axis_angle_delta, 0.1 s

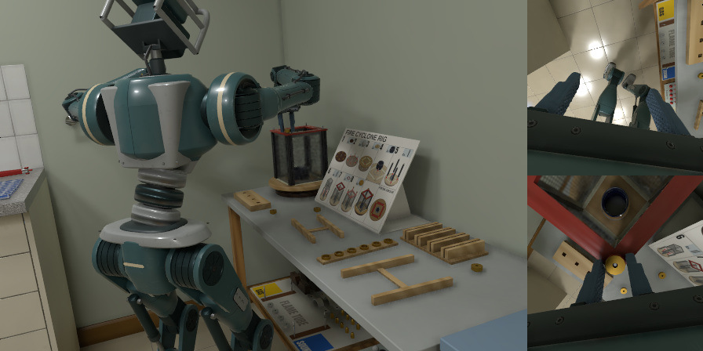R 636 -99 1029, 21 3 -98, 13 -99 0, 30. L 359 266 1080, 0 0 -100, 30 -95 0, 91. Base. Camera -930 -754 1251, 87 43 -23, 42 -90 -8

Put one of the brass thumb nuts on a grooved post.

right position: 0.0 0.0 0.0; rotation: -0.92 0.39 0.11 0.2; gripper: 3.6
